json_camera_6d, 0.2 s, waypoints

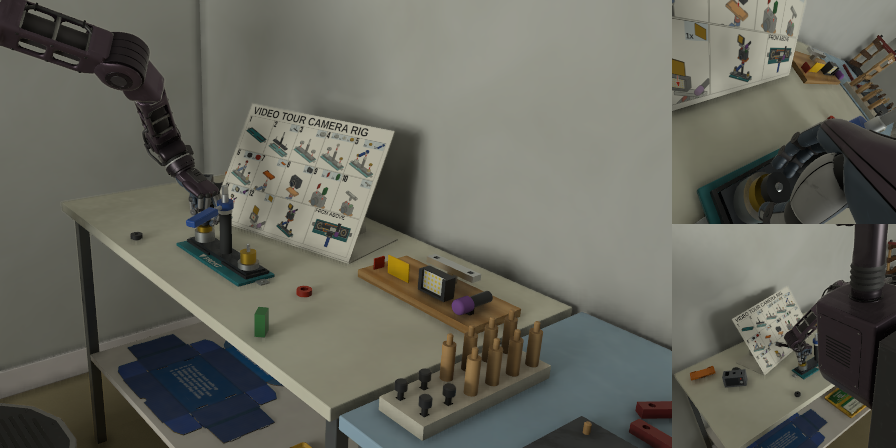R -290 -11 1668, -3 94 34, 91 17 -39, 31, tips 12 17 104, 21 60 105, 6 60 105, -8 33 52, -18 33 47. Base. Camera 636, 3 -94 -34
{"arm": {"position": [-0.290, -0.011, 1.668], "rotation": [0.422, -0.292, 0.858, 0.906, 0.169, -0.388], "gripper": 0.031, "thumb": [0.012, 0.017, 0.104], "index": [0.021, 0.060, 0.105], "middle": [0.006, 0.060, 0.105], "ring": [-0.008, 0.033, 0.052], "little": [-0.018, 0.033, 0.047]}, "base": [0.000, 0.000, 0.000]}

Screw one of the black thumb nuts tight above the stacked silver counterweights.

{"arm": {"position": [-0.291, -0.011, 1.669], "rotation": [0.007, -0.337, 0.941, 0.999, 0.032, 0.004], "gripper": 0.031, "thumb": [0.012, 0.017, 0.104], "index": [0.020, 0.061, 0.105], "middle": [0.006, 0.061, 0.105], "ring": [-0.008, 0.033, 0.055], "little": [-0.018, 0.033, 0.047]}, "base": [0.000, 0.000, 0.000]}
